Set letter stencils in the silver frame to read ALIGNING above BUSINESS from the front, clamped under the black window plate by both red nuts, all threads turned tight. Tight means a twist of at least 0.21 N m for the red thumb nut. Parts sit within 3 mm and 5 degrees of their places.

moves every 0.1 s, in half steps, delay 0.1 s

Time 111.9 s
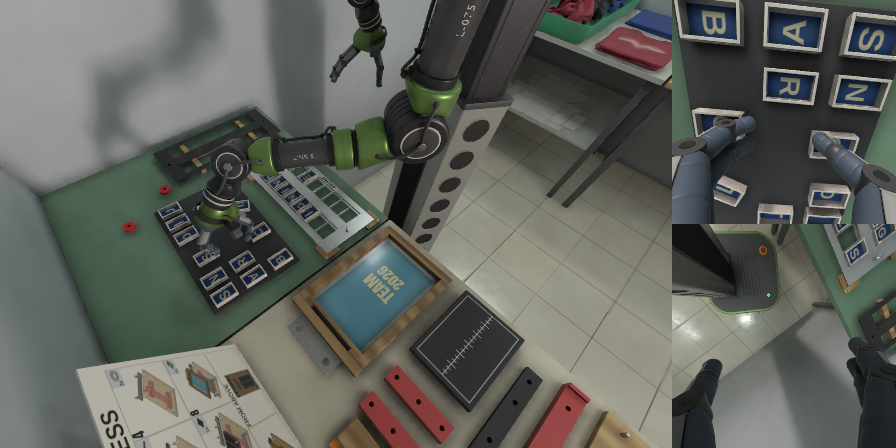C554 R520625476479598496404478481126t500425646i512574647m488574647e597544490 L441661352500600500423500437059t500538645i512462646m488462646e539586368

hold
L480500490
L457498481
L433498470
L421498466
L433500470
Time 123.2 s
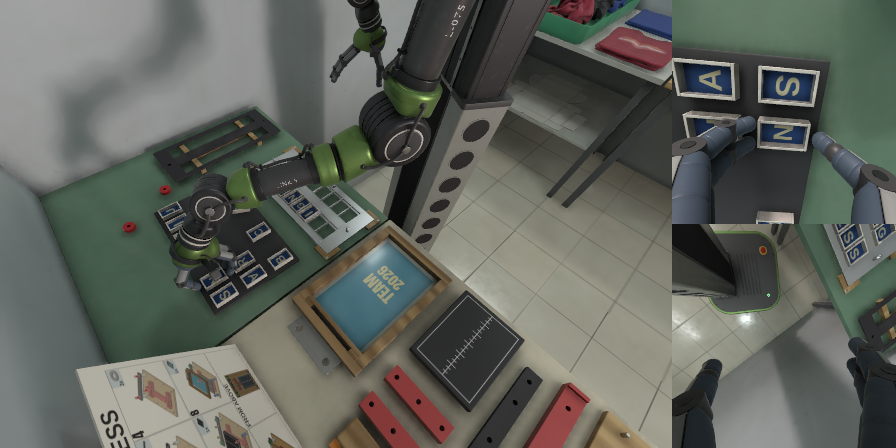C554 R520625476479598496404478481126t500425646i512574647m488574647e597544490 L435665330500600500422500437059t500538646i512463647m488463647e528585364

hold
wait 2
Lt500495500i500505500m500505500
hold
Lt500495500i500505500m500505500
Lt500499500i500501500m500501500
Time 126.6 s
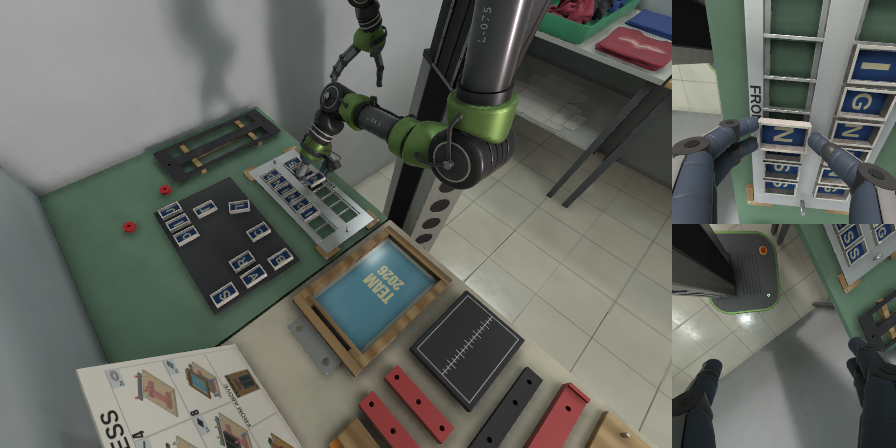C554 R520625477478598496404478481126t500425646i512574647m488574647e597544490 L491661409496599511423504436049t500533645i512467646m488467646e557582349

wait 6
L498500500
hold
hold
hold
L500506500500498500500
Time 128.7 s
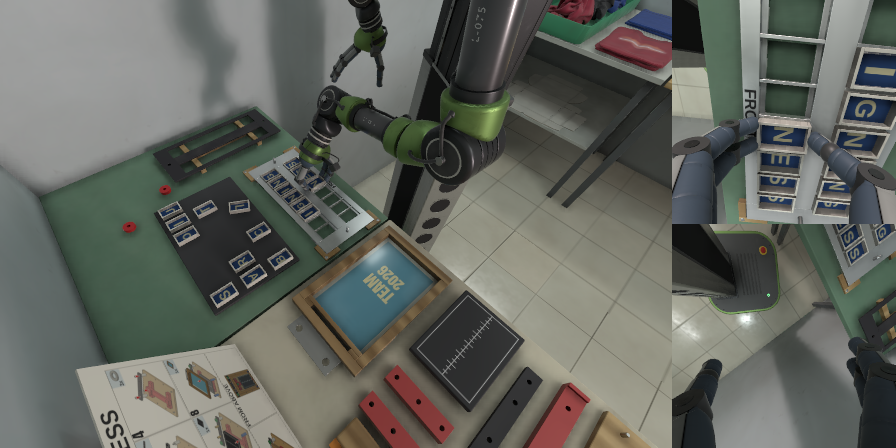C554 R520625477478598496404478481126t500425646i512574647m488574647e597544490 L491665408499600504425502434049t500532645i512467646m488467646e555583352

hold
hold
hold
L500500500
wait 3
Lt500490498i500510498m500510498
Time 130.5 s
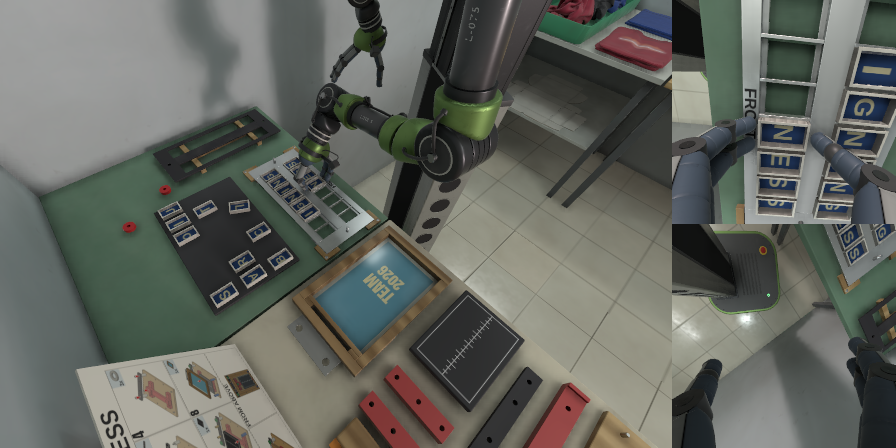C554 R520625477478598496404478481126t500425646i512574647m488574647e597544490 L491665409500600501425500434057t500537645i512463646m488463646e553584354

L483468493t500501500
L467460483t500502500
L434464471
L403476456
L372490446500502500500
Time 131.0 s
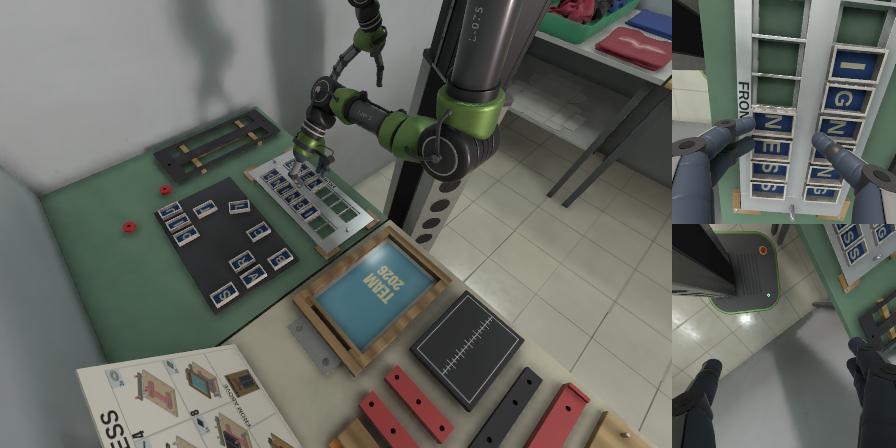C554 R520625476478598496404478481126t500425646i512574647m488574647e597544490 L486659407500600501425500434058t500538645i512463646m488463646e554584354

L352498436
L339500429
L335500426498502502500
L334500424
L335500426
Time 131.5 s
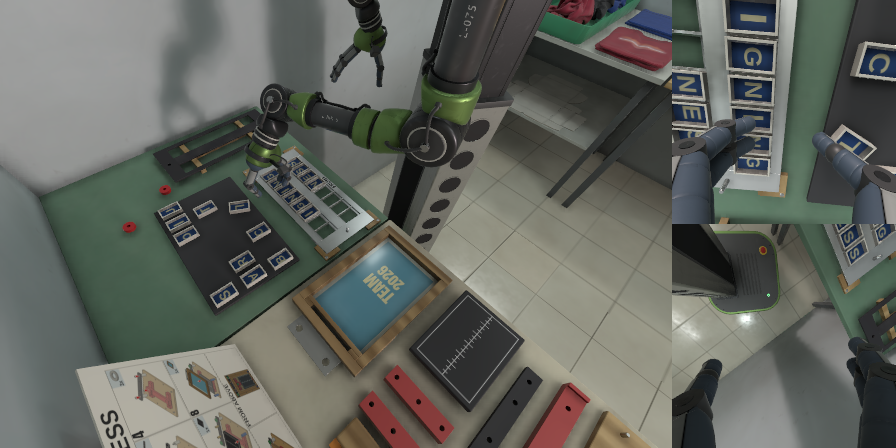C554 R520625477478598496404478481126t500425646i512574647m488574647e597544490 L457658394501600501424502435059t500538645i512463646m488463646e545586367

L333498426498502502500
L335498426
L339500427
L347502431500502502500
L367506441
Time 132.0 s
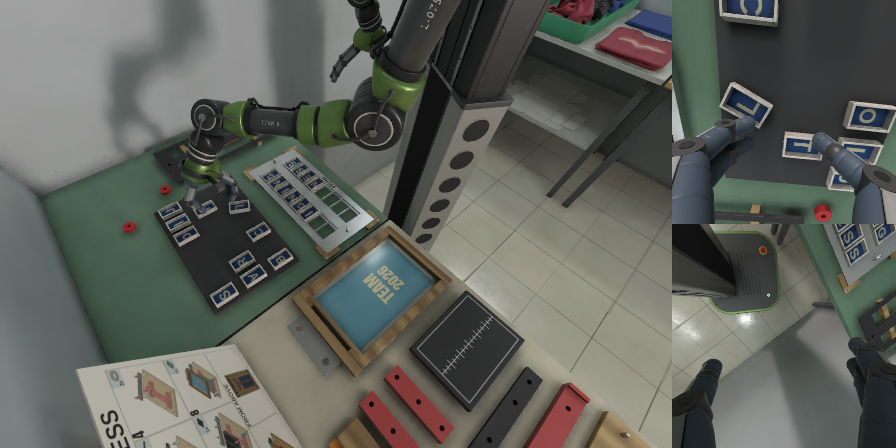C554 R520625477478598496404478481126t500425646i512574647m488574647e597544490 L421658378501600500423501436059t500538645i512463646m488463646e513581373

L393510454
L431514470
L463514482
L485510493
hold
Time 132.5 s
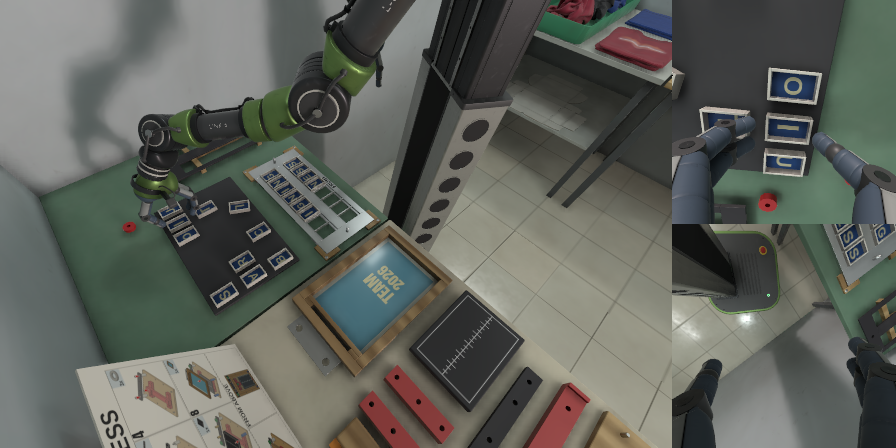C554 R520625476479598496404478481126t500425646i512574647m488574647e597544490 L403661370501600501423501436059t500538645i512463646m488463646e496573373

hold
hold
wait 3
L504498499
hold
hold
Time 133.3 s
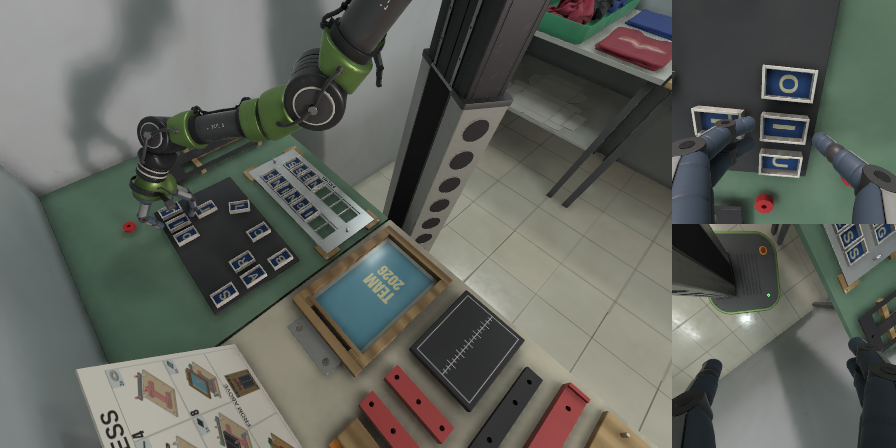C554 R520625476479598496404478481126t500425646i512574647m488574647e597544490 L402661370500600500423501436059t500538645i512463646m488463646e496573373

hold
L502508500500502502500
L502518500
L502522498
L500516498
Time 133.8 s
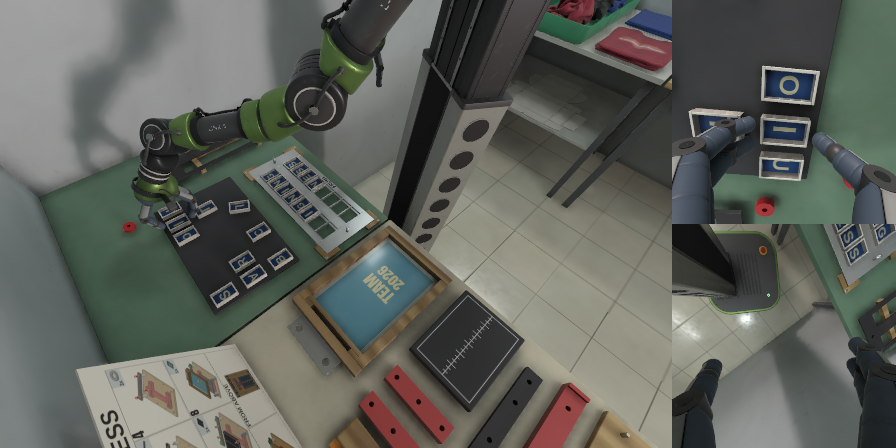C554 R520625476479598496404478481126t500425646i512574647m488574647e597544490 L403664370500600500422500437059t500538645i512463646m488463646e495573373

L500508498
hold
hold
L502500500
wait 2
Lt500495500i500505500m500505500
hold
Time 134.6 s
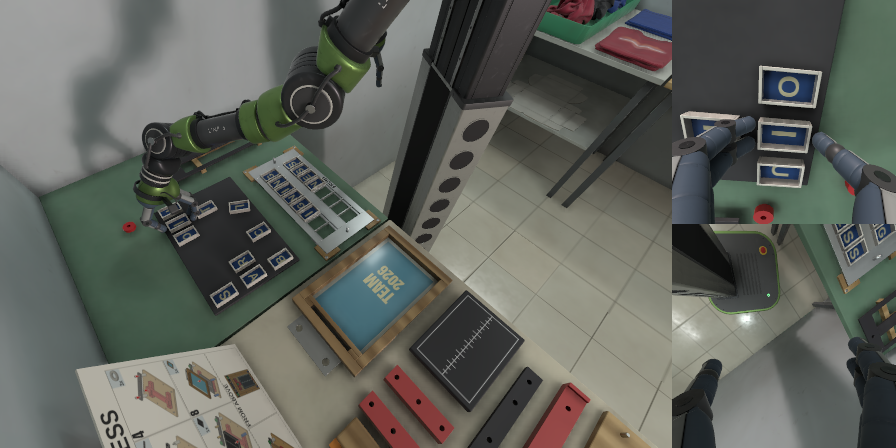C554 R520625476479598496404478481126t500425646i512574647m488574647e597544490 L403665370500600500422500437059t500538645i512463646m488463646e494573373

Lm500505500
Lt500501500i500505500m500505500
Lt500497500i500502500m500502500
Lt500491499i500505499m500505499
Lt500485498i500508499m500508499
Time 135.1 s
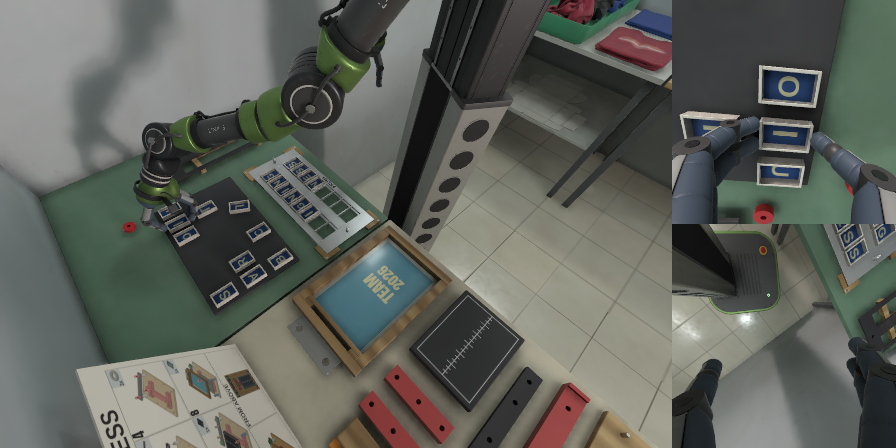C554 R520625476479598496404478481126t500425646i512574647m488574647e597544490 L403665370500600500422500437052t500536645i512467646m488467647e494573373

Lt500486497m500509498
L502492500t500486497i500511498m500511498
L502480500
L512466502
L529454508
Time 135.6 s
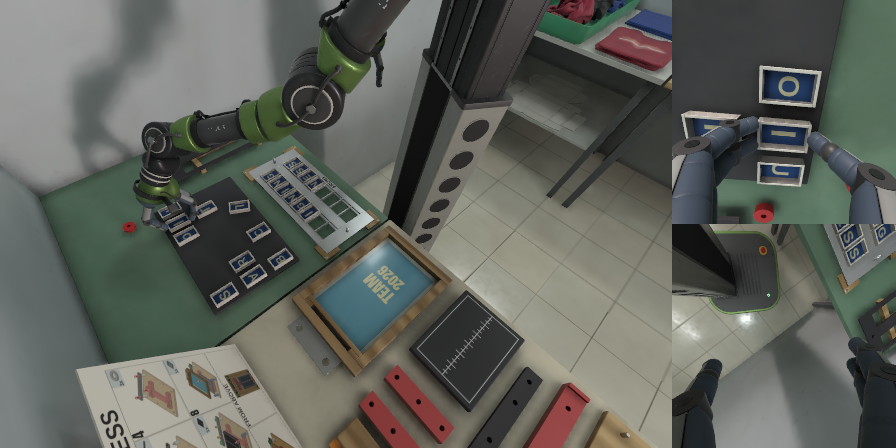C554 R520625476479598496404478481126t500425646i512574647m488574647e597544490 L403663370500600500422500437049t500533645i512467646m488467647e496574373

L562458518
L598470532504500501500
L632486545504498501500
L661494552506498501500
L678498560506498501500
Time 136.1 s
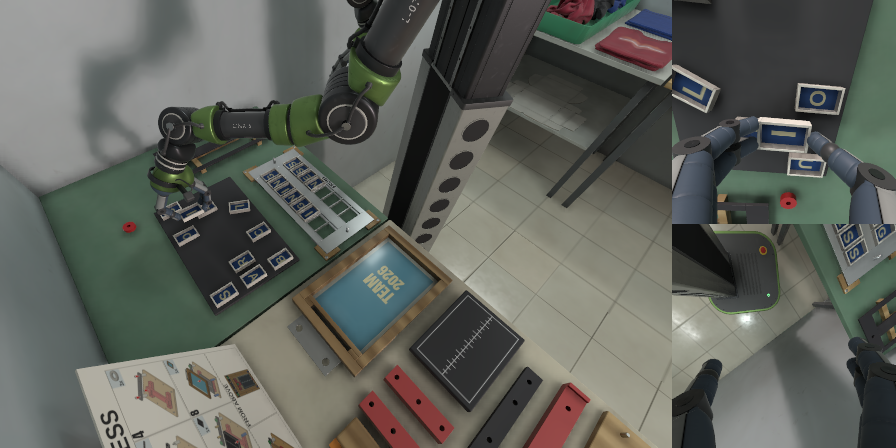C554 R520625476479598496404478481126t500425646i512574647m488574647e597544490 L415657374499600501422500437049t500533645i512467646m488467647e513581373

L686500561508498502500
L688500562508498500500
L686502561508498500500
L686502559508498500500
L686502559
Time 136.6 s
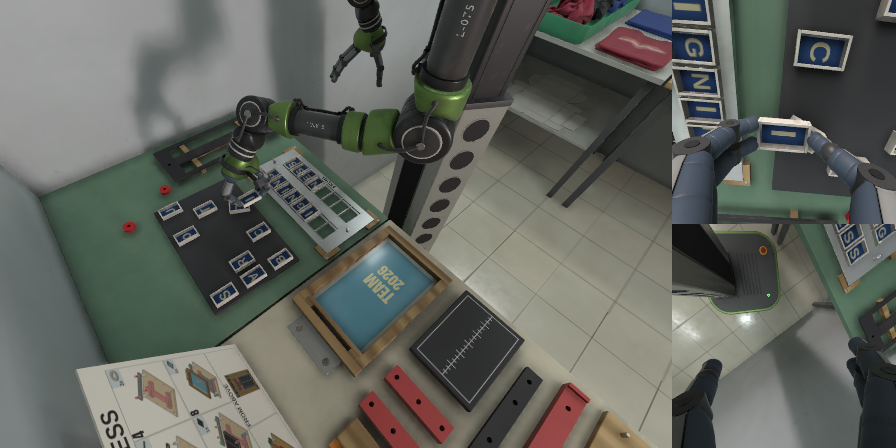C554 R520625477479598496404478481126t500425646i512574647m488574647e597544490 L452657387497600506423502436049t500533645i512467646m488467647e546586367

L680502558506500499500
L670504556506500499500
L646510547506498499500
L615520537506498499500
L575524523
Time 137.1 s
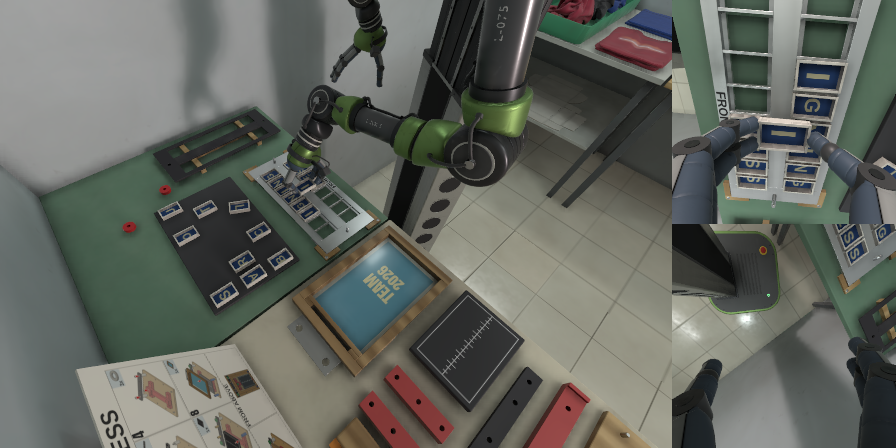C554 R520625476478598496404478481126t500425646i512574647m488574647e597544490 L487657399496600509424503435049t500533645i512467646m488467647e564581348

L542526513
L517520505
hold
hold
L500502500
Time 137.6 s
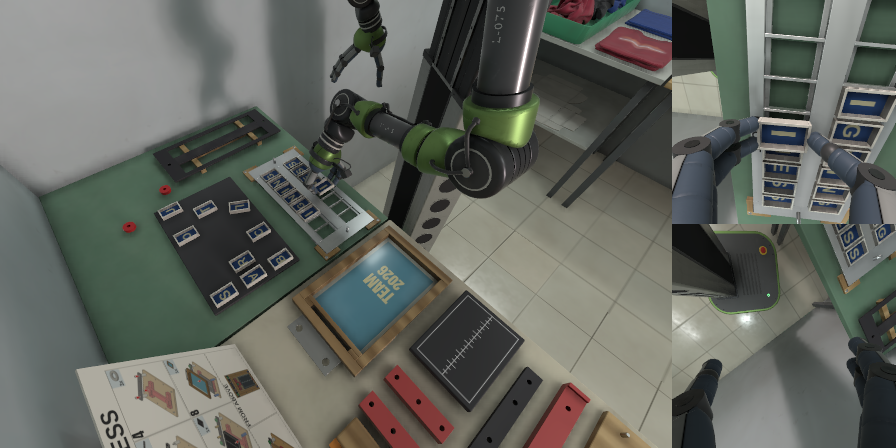C554 R520625476478598496404478481126t500425646i512574647m488574647e597544490 L497661402496599511424505435049t500533645i512467646m488467647e562580342

hold
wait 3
L498500502
hold
hold
hold
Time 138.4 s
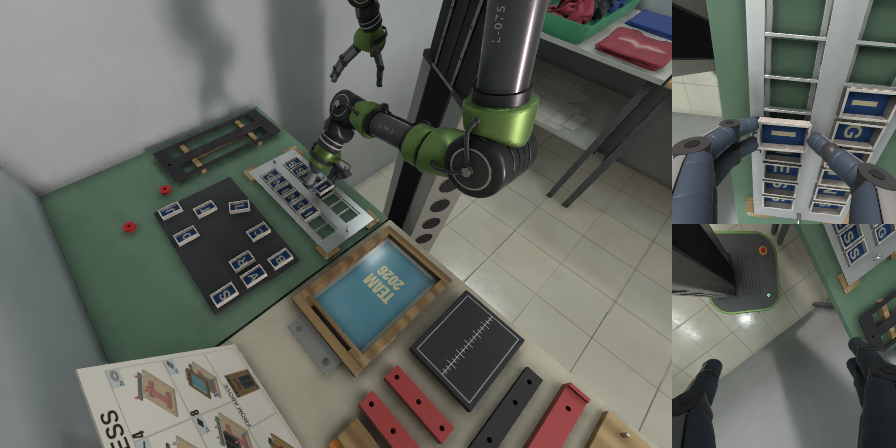C554 R520625476478598496404478481126t500425646i512574647m488574647e597544490 L497662402497599511424505435049t500533645i512467646m488467647e562580342

L498508500
L498514500502500498500
L498516500
L498512500
L499508496500500500500
L500506492
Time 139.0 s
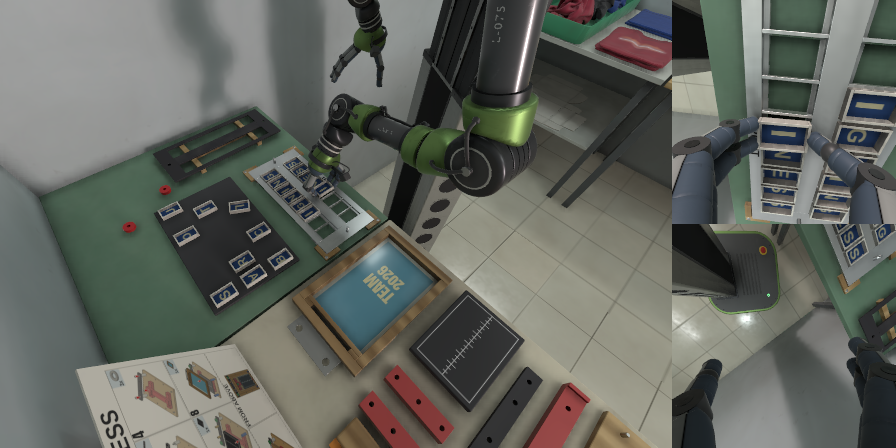C554 R520625476478598496404478481126t500425646i512574647m488574647e597544490 L497664402497599512424506435049t500533645i512467646m488467647e562580343

L499504494492500498500
L498504500484500497500
L497504504480500496500
L497506505480500496500
hold
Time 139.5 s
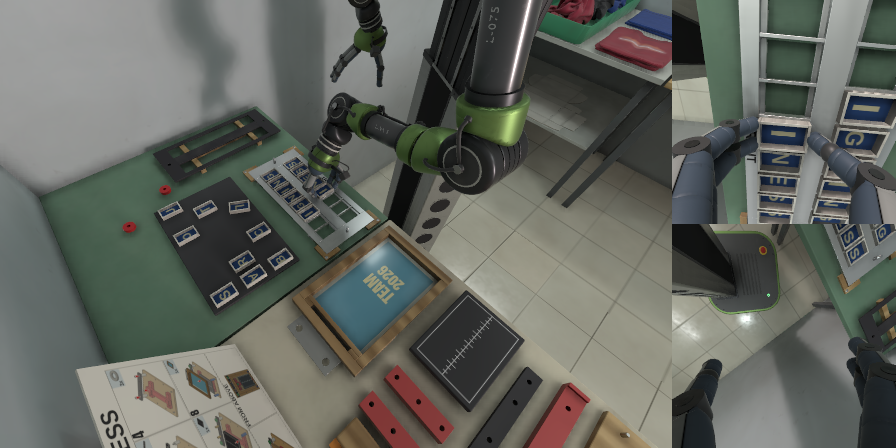C554 R520625477478598496404478481126t500425646i512574647m488574647e597544490 L497665402499600505424502435049t500533645i512467646m488467647e560581345

hold
hold
L500502500
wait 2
Lt500494499i500506499m500506499
Lt500499500i500500501m500500501
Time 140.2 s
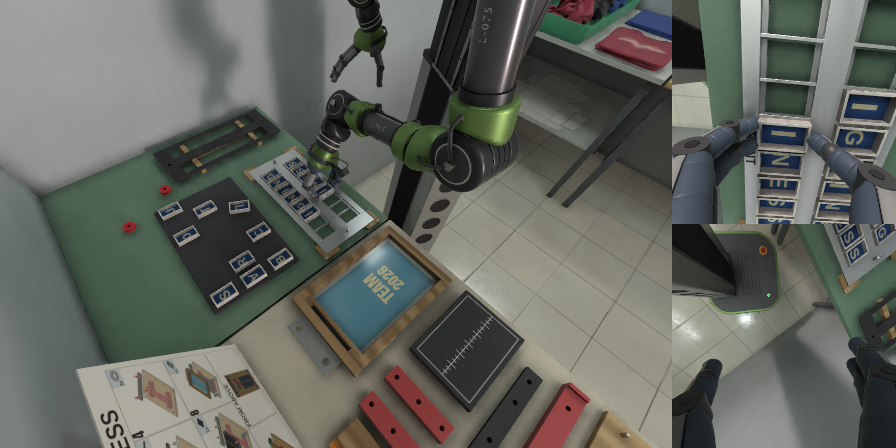C554 R520625476478598496404478481126t500425646i512574647m488574647e597544490 L497665402500600501424500435049t500533645i512467646m488467646e558582347

Lt500501500i500498500m500498500
Lt500502500i500497500m500497500
Lt500503500i500497500m500496500
Li500497500m500497500
Li500497500m500497500
Li500497500m500497500
L500496500i500497500
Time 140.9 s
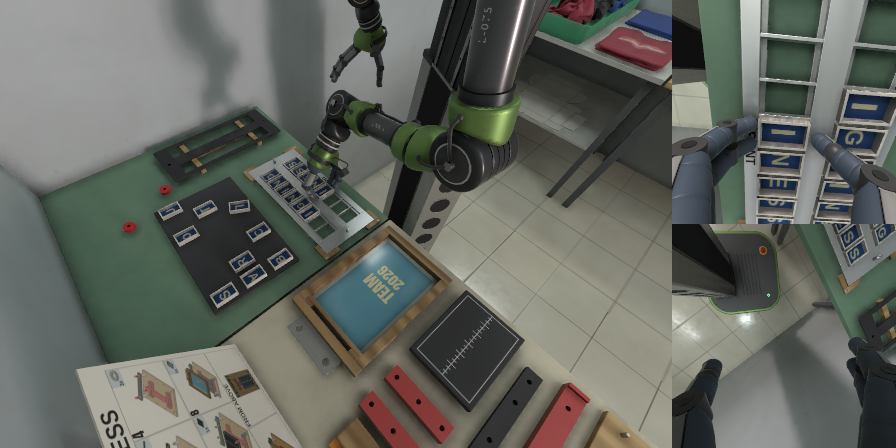C554 R520625476478598496404478481126t500425646i512574647m488574647e597544490 L496665402500600501424500435057t500537645i512464646m488464646e558582347

L498484500
L492472490i500499500
L483460474t500501500i500501500m500501500
L465462448m500501500
L447472418
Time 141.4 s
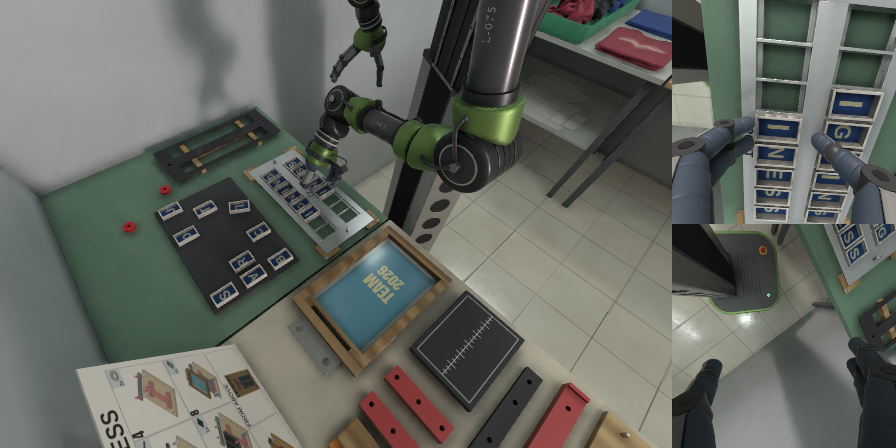C554 R520625477478598496404478481126t500425646i512574647m488574647e597544490 L495661400500600501424500435059t500537645i512462646m488462646e559582346

L428486390
L414496369500502500500
L405498355
L400500347498502502500
L398500345
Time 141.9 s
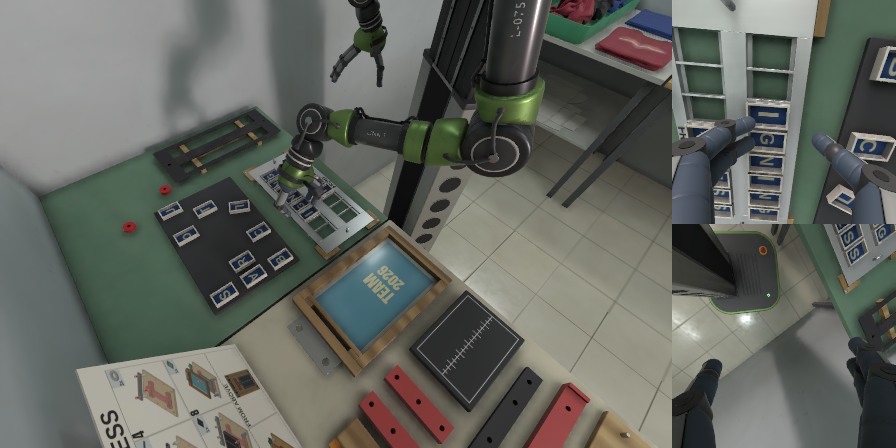C554 R520624476478598496404478481126t500425646i512574647m488574647e597544490 L478658373501600502424502435059t500538645i512462646m488462646e570581360

L396500345497502504500
L398500345
L397500343
L400500346498502502500
L403500350
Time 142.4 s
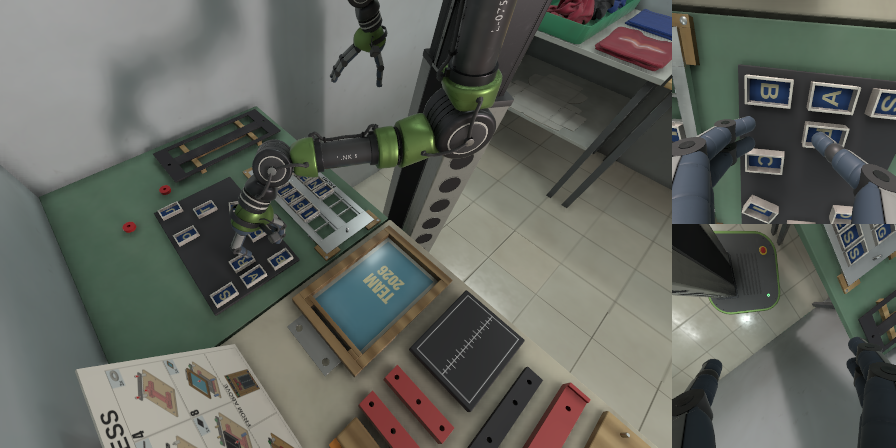C554 R520625477478598496404478481126t500425646i512574647m488574647e597544490 L459658346500600502423501436059t500538645i512462646m488462646e558584370

L414504369
L428510392
L450514423
L471516453498502502500
L486512479
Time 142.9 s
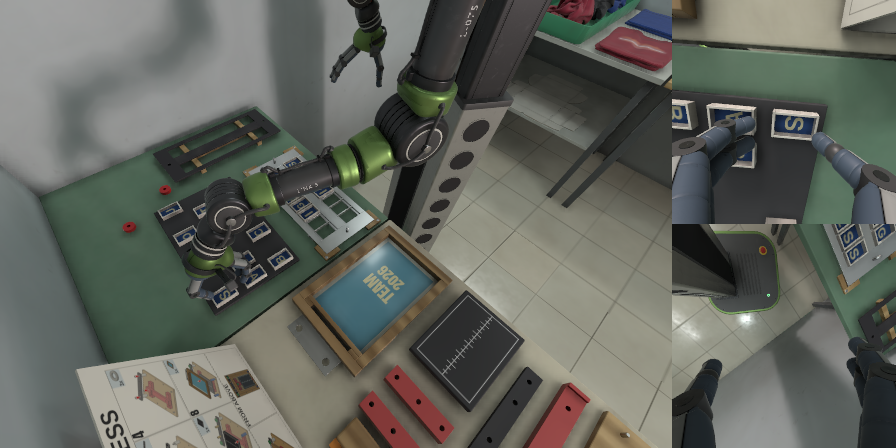C554 R520625476479598496404478481126t500425646i512574647m488574647e597544490 L444660321500600501423501437059t500538645i512462646m488462646e535585365

hold
hold
L500500500
hold
hold
L500508500
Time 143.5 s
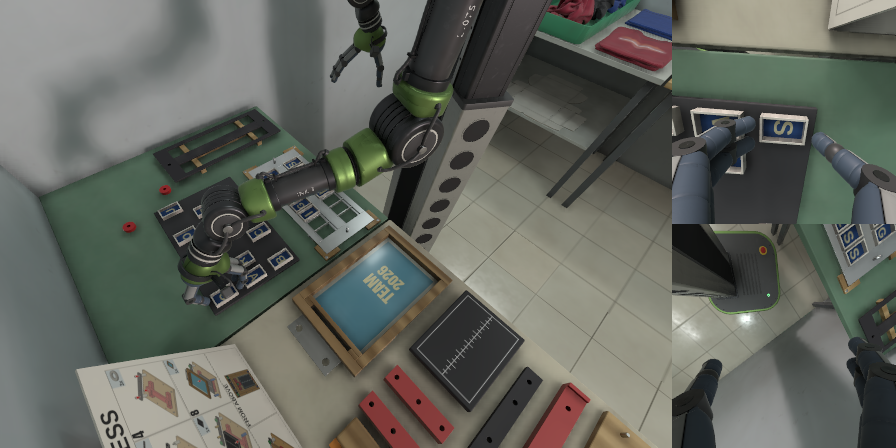C554 R520625476479598496404478481126t500425646i512574647m488574647e597544490 L443661321500600500422500437059t500538645i512462646m488462646e534585365

L502518500
L502520500
L502518500498498500500
hold
hold
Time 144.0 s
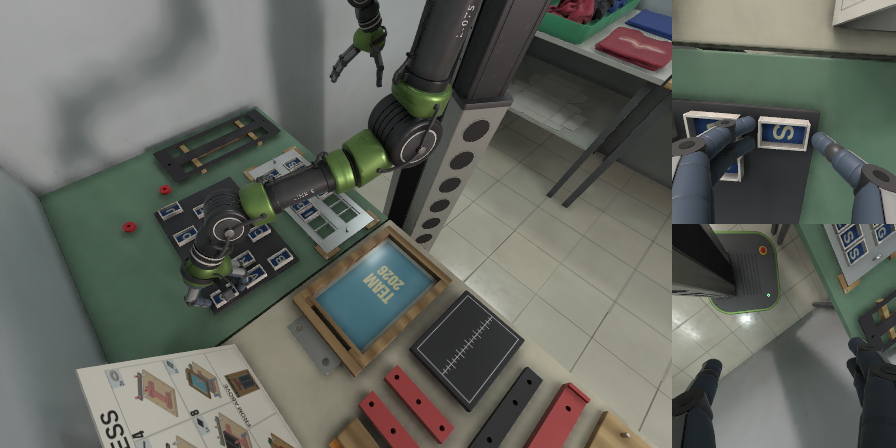C554 R520625476479598496404478481126t500425646i512574647m488574647e597544490 L443664321500600500422500437059t500538645i512462646m488462646e533585364

L502500502500500500500
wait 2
L500500500
Lt500495500i500505500m500505500
hold
Lt500495500i500505500m500505500
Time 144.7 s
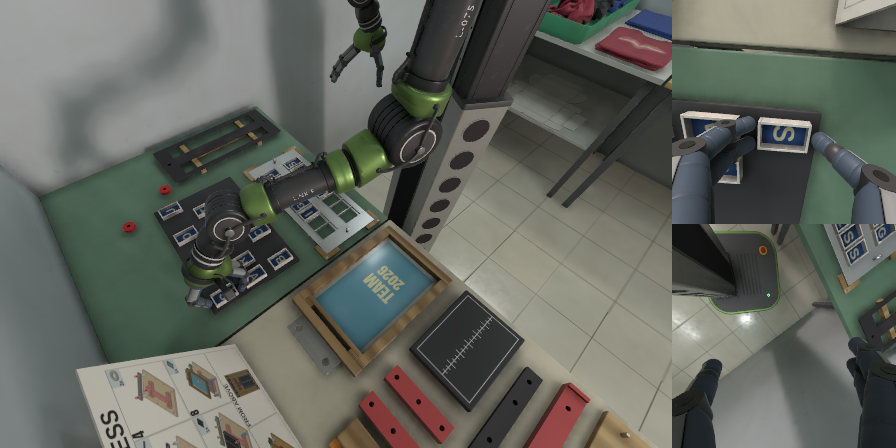C554 R520625476479598496404478481126t500425646i512574647m488574647e597544490 L443665321500600500423500437057t500537645i512463646m488463646e533585364

Lt500501500i500500501m500501500
Lt500496500i500503500m500503500
Lt500490498i500507499m500507499
Lt500486497i500510498m500510498
Li500510498m500510498
L502492500t500487498i500511498m500512498
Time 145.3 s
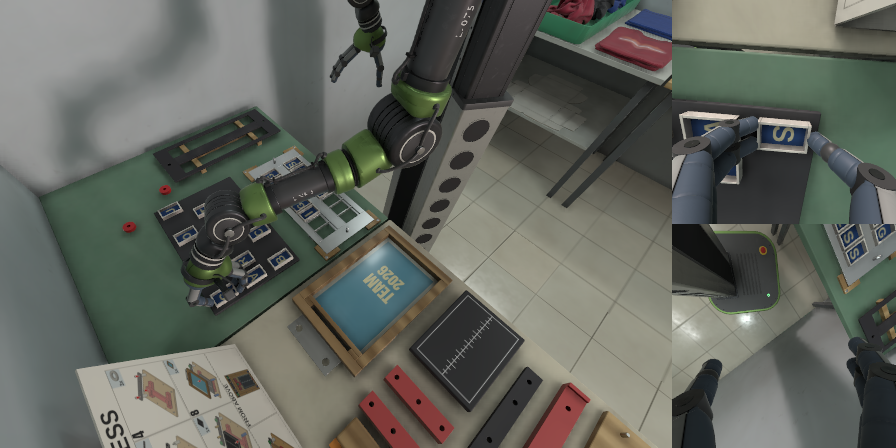C554 R520625476479598496404478481126t500425646i512574647m488574647e597544490 L443665321500600500423500437049t500533645i512466647m488466646e533585364

L502480500
L506466509
L518456522
L538460546502500500500
L560472575504500501500
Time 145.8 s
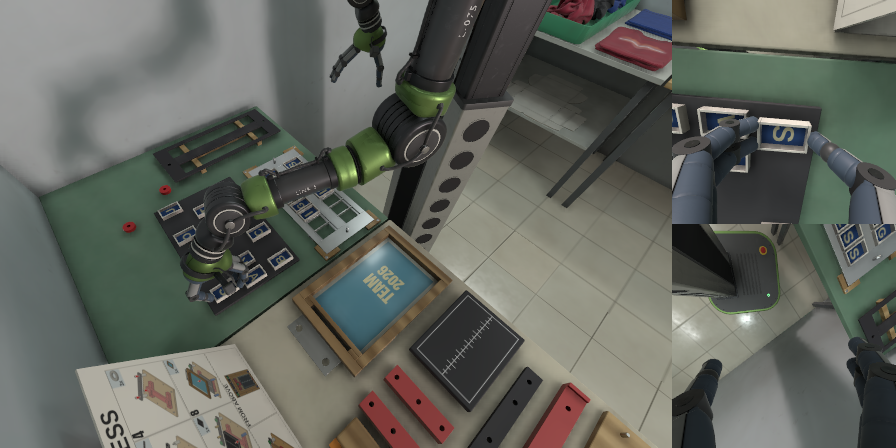C554 R520625476479598496404478481126t500425646i512574647m488574647e597544490 L444660322500600500423500437049t500533645i512466647m488467647e535585365

L584486602506498501500
L602494624506498501500
L611498636506498501500
L616500643508498502500
L616500643
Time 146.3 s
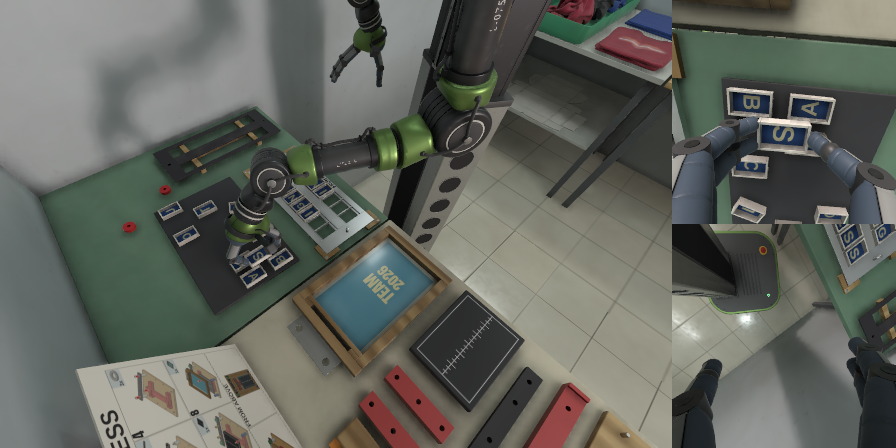C554 R520625477479598496404478481126t500425646i512574647m488574647e597544490 L462657345499600503423501436049t500533645i512466647m488467647e556585372

L616500645508498500500
L615500641508498500500
L610502634508498500500
L603502627508498502500
L599504620
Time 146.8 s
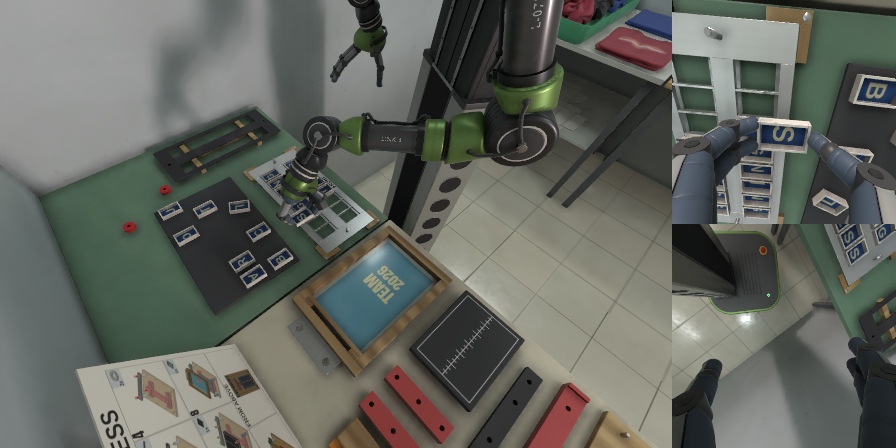C554 R520625477478598496404478481126t500425646i512574647m488574647e597544490 L486657374498600507424503435049t500533645i512466647m488467647e579578359

L590508612508500500500
L573516594506500499500
L555524570
L534526545
L518524524
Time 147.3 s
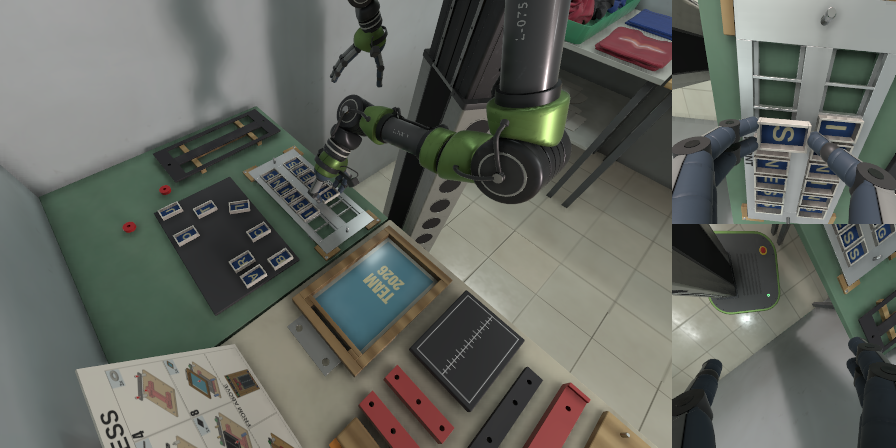C554 R520624476478598496404478481126t500425646i512574647m488574647e597544490 L502660394496599510424504435049t500533645i512466647m488467647e568576336

L506514511502500498500
hold
L500502502
hold
hold
L498502500
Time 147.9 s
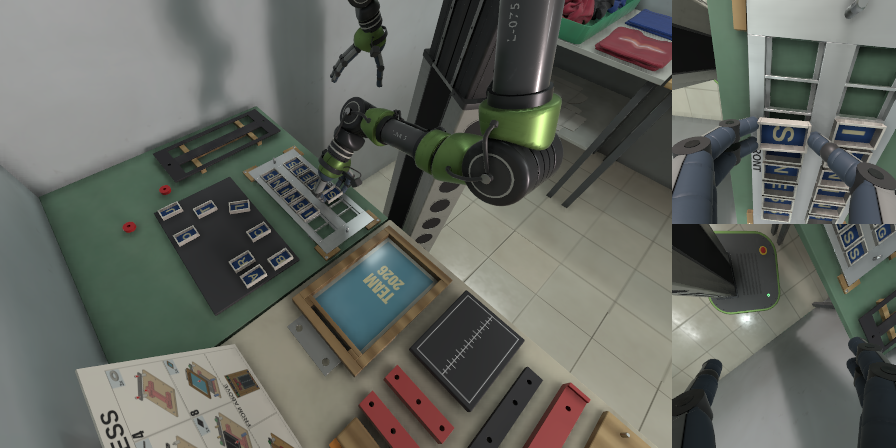C554 R520624476478598496404478481126t500425646i512574647m488574647e597544490 L503662395497599511424505435049t500533645i512466647m488467647e567577336

L498508500
L498514500502500500500
L498516500
L500512498
L499508496
L498504491498500500500
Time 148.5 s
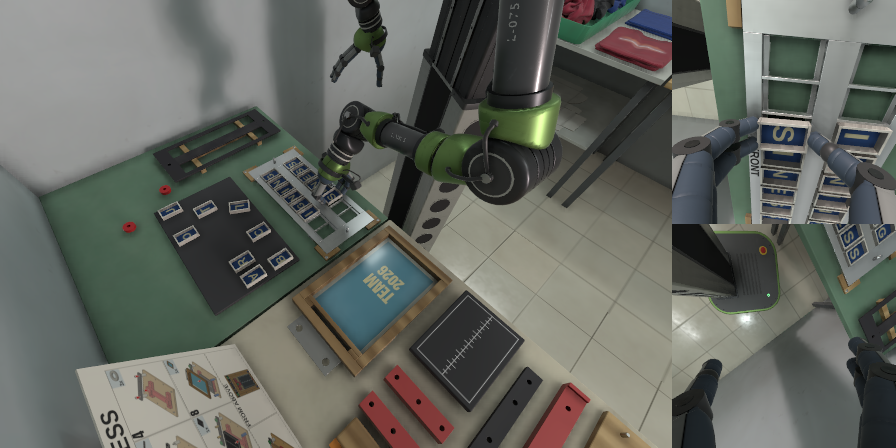C554 R520625476478598496404478481126t500425646i512574647m488574647e597544490 L503664395497599512424505435049t500533645i512466647m488467647e567577336

L497504493490500498500
L498504500484500497500
L497506504480500496500
L499506506483500495500
hold
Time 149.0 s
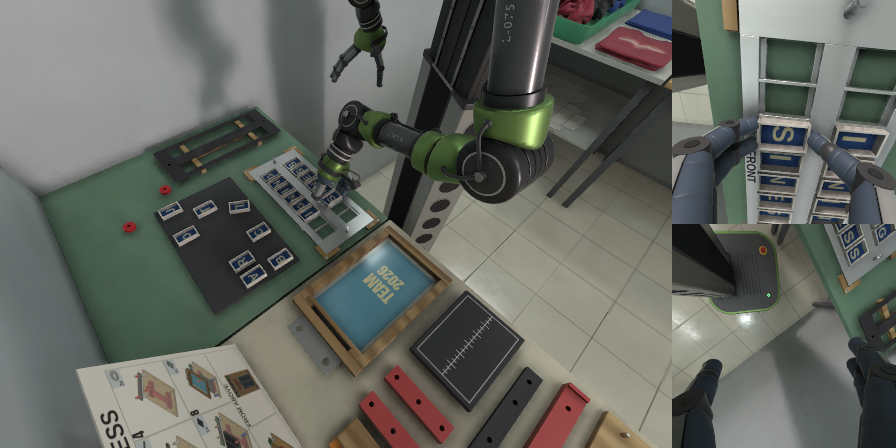C554 R520624476478598496404478481126t500425646i512574647m488574647e597544490 L503665394498600505424502434049t500532645i512466647m488466647e564578338

hold
L500504502498500500500
hold
hold
hold
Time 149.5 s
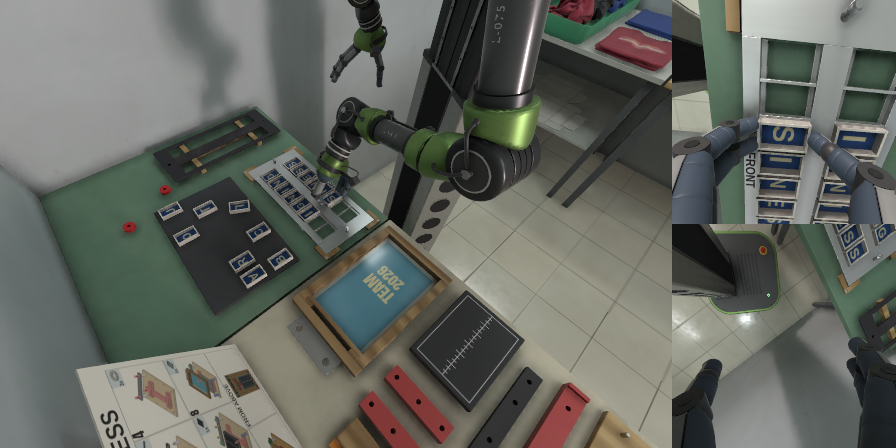C554 R520625476478598496404478481126t500425646i512574647m488574647e597544490 L503665395500600500424500434049t500533645i512467646m488467646e562579340

L500500500
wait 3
Lt500492498i500506499m500506499
Lt500499500i500501500m500501500
Lt500501500i500499500m500499500
Lt500502500i500497500m500497500
Lt500503500i500496500m500496500
hold
hold
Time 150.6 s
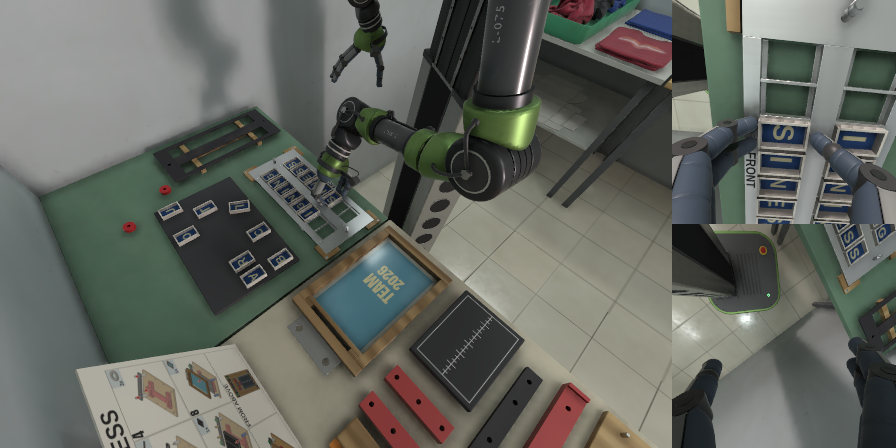C554 R520625476478598496404478481126t500425646i512574647m488574647e597544490 L503665395500600500424500434056t500536645i512464646m488464646e562579340

Li500498500
L498494500498500498500i500498500
L498478500497500493500m500499500
L494456501498496491500t500501500i500501500
L488438500497488493500i500501500
L478434498500476500500t500501500
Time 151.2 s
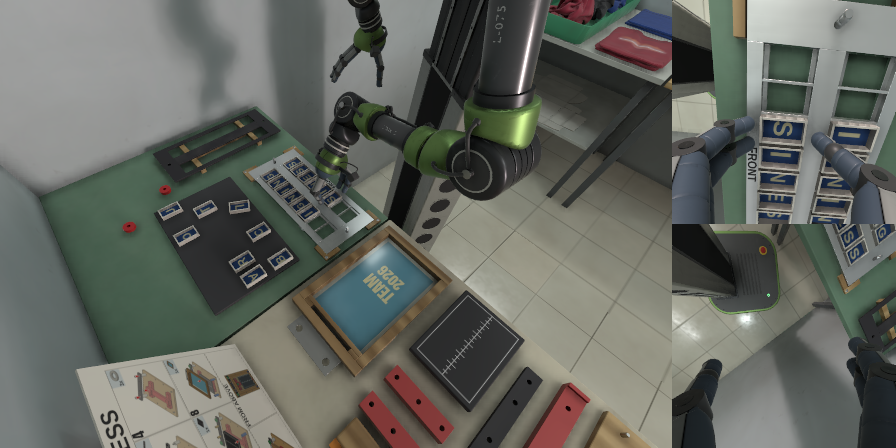C554 R520625476478598496404478481126t500425646i512574647m488574647e597544490 L502661395503600499425501434059t500538645i512462646m488462646e562579340

L467452493501460506500
L455474491504444513500
L441490490505426515500
L429498488509412518500
L419500486511402518500
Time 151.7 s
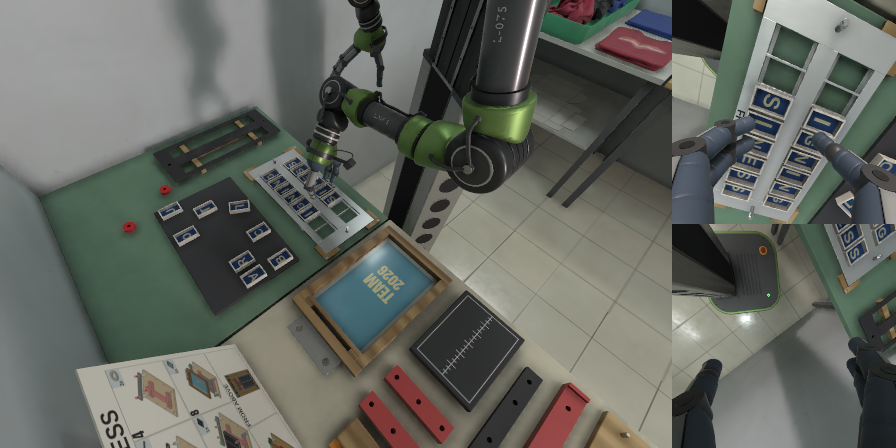C554 R520624476478598496404478481126t500425646i512574647m488574647e597544490 L494653393497600502452500412059t500538645i512462646m488462646e563581345

L415500485513398517500
L413500487515396515500
L413500485518394514500
L413500485520394512500
L413500485522396511500
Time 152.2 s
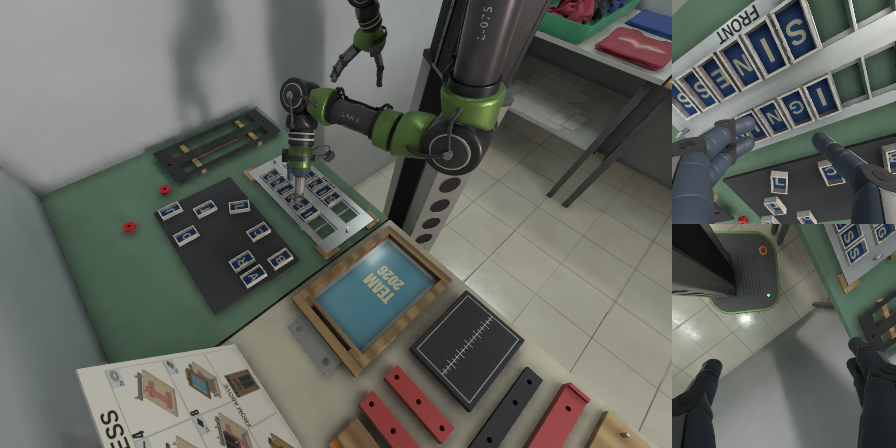C554 R520625477478598496404478481126t500425646i512574647m488574647e597544490 L475653390482598505530511405059t500538645i512462646m488462646e554585361

L413498485525396509500
L413498485527398507500
L414498483529398506500
L416500483532398504500
L416500483532400504500
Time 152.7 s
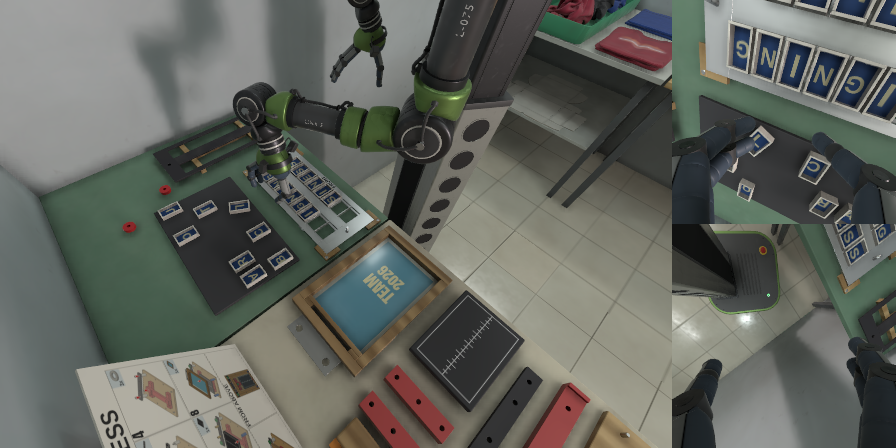C554 R520625477478598496404478481126t500425646i512574647m488574647e597544490 L459653388473596507580527446059t500538645i512462646m488462646e543586368

L419500486531404500500
L425502487524414493500
L435510489518426483500
L449526492509442475500
L462538495502456470500
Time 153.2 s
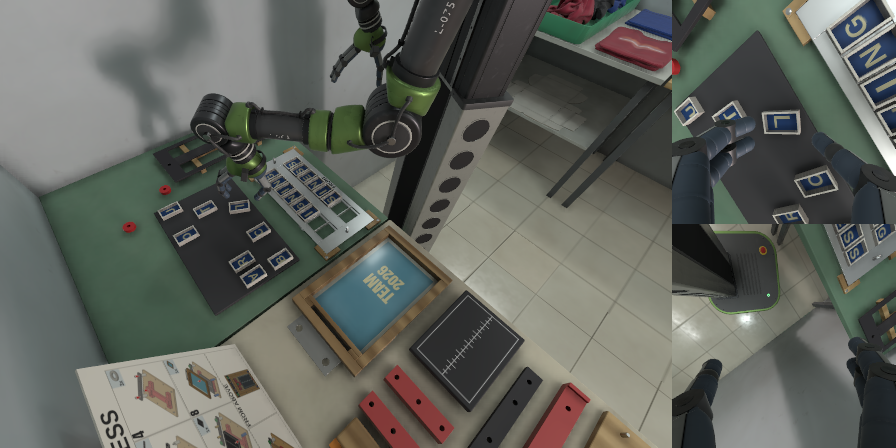C554 R520625476478598496404478481126t500425646i512574647m488574647e597544490 L444654385473596506596527508059t500538645i512462646m488462646e529585370

L474540497495474464500
L486532499493486466500
L494518501
hold
hold
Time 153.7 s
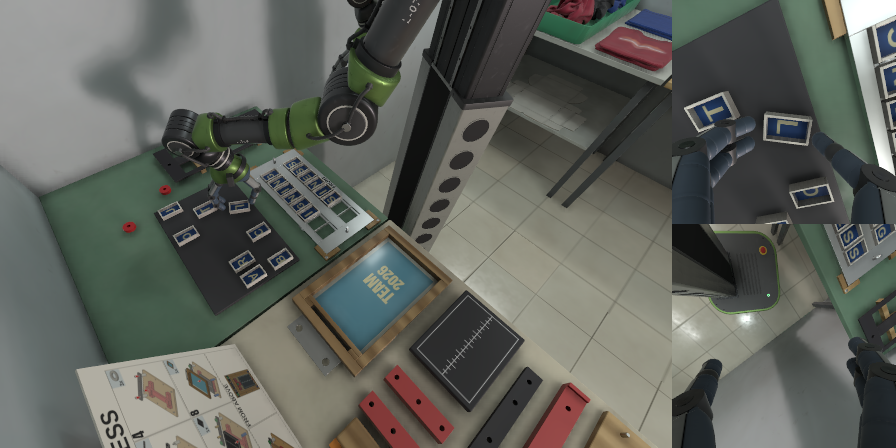C554 R520625477479598496404478481126t500425646i512574647m488574647e597544490 L439661385493600500597507523059t500538645i512462646m488462646e508579372

hold
hold
hold
hold
L500502502500500498500
L500506502501500494500
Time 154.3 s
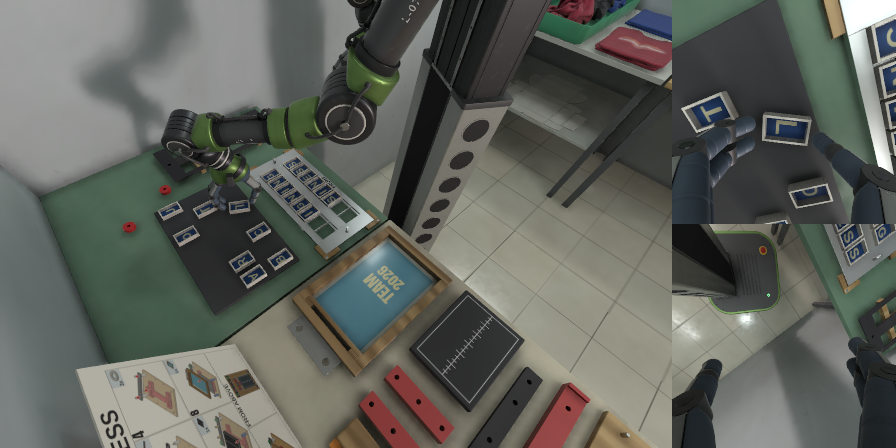C554 R520625476479598496404478481126t500425646i512574647m488574647e597544490 L440661385493600500597507523059t500538645i512462646m488462646e508579372

L500512502500500490500
L500516502500500488500
L500516500500500490500
L500514500
hold
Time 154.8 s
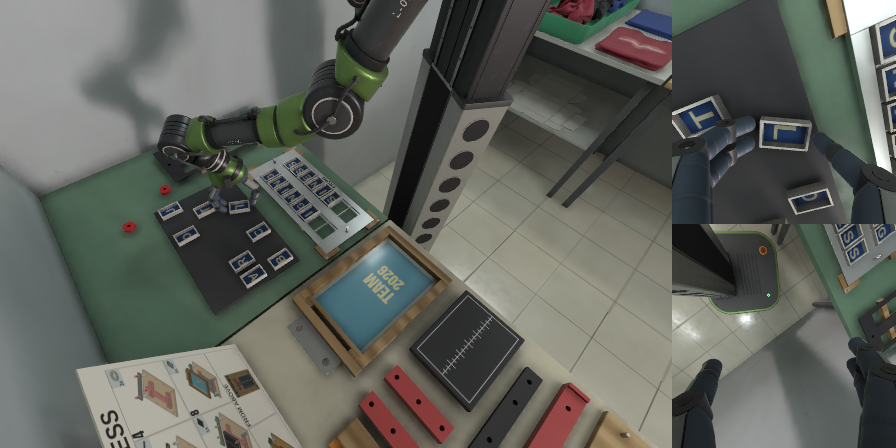C554 R520625477479598496404478481126t500425646i512574647m488574647e597544490 L439664385500600500597500523059t500538645i512462646m488462646e502577372

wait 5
L502498498
hold
hold
hold
L502500500t500496500i500504500m500504500
Lt500495500i500505500m500505500
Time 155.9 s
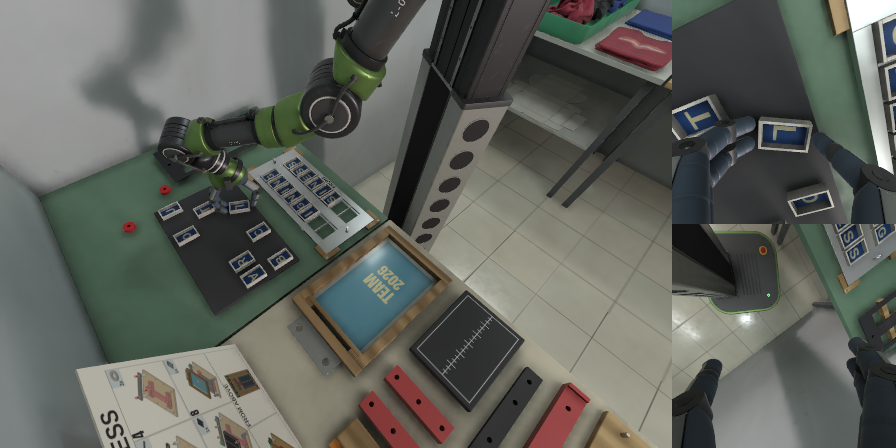C554 R520625476479598496404478481126t500425646i512574647m488574647e597544490 L440665385500600500597500523059t500538645i512462646m488462646e502577372

Lt500495500i500505500m500505500
Lt500495500i500505500m500505500
Lt500498500i500501500m500501500
Lt500493498i500505499m500505499
Lt500488497i500509498m500509498
Lt500486497i500510498m500510498
